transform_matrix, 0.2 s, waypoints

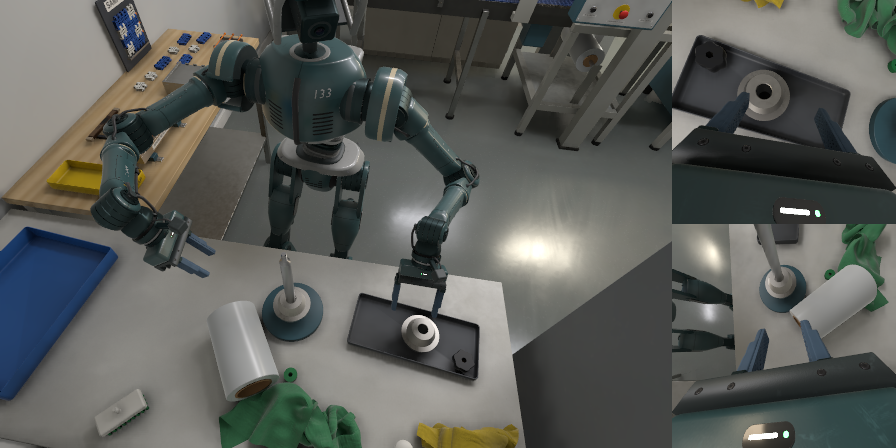R 542 -80 265, -13 53 -84, 97 25 0, 46. L 440 402 107, 59 5 -81, 11 -99 2, 92. Base. Camera 855 284 938, -59 -14 -80, -27 96 3
right matrix: -0.213 0.968 -0.133 0.542 0.811 0.251 0.529 -0.080 0.545 0.005 -0.838 0.265; gripper: 0.046
left matrix: 0.802 0.110 0.587 0.440 0.098 -0.994 0.052 0.402 0.589 0.017 -0.808 0.107; gripper: 0.092
base: 0.000 0.000 0.000

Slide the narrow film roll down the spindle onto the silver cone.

right matrix: -0.335 0.924 -0.185 0.539 0.749 0.381 0.543 -0.083 0.572 0.043 -0.819 0.243
